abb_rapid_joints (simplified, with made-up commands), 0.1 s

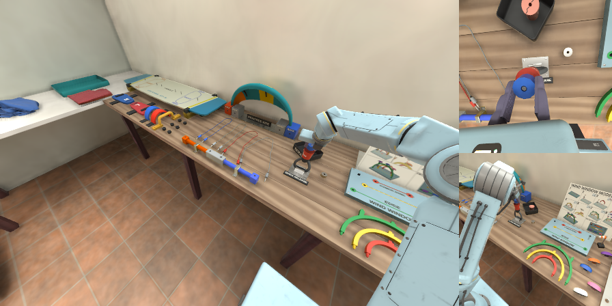R joints 3 39 45 86 -65 58 -145, 645 238 1003, 41 5 -91, 12 -99 0, 31. Torso joints 467. Base. Camera 6 234 1459, 58 44 -69, 60 -80 0
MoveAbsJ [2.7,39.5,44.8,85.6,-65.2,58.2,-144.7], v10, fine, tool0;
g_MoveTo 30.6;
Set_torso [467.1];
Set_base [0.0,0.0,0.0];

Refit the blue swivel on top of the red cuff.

MoveAbsJ [2.5,39.8,44.3,86.2,-65.5,57.2,-143.7], v40, fine, tool0;
g_MoveTo 24.8;
